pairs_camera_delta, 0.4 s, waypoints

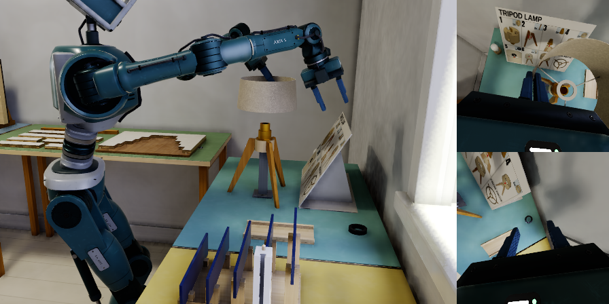R 308 -145 1209, 43 86 28, 87 -30 -39, 56. L 160 -258 1515, 58 79 19, -20 37 -91, 5. Base. Camera 553, 1 -96 -27

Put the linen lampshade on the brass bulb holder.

R: position x=+0 y=+0 z=+1 | L: position x=+2 y=+47 z=-10 rotation rx=-0.6 ry=+3.2 rz=+0.6 grip=-5 | base forward=+0 left=+0 turn_left=+0.0
